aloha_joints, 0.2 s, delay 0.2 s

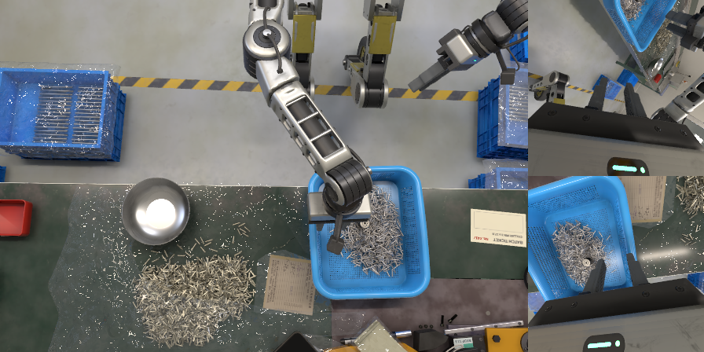R joints 101 5 -90 37 -91 87 -152, 643 -94 120, 24 1 -97, 6 -100 0, 38. L joints 157 51 -137 133 124 -30 92, 366 78 187, 36 -61 -71, 35 -61 71, 31. Torso joints 225. Camera 725 -230 1022, -20 0 -98, -1 100 0
[2.744, 0.885, -2.391, 2.329, 2.164, -0.527, 1.608, 0.28, 1.760, 0.095, -1.572, 0.647, -1.584, 1.522, -2.645, 0.34, 0.225]

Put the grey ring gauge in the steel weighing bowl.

[2.744, 0.884, -2.391, 2.328, 2.164, -0.527, 1.608, 0.28, 1.718, -0.064, -1.576, 0.585, -1.589, 1.479, -2.644, 0.34, 0.225]
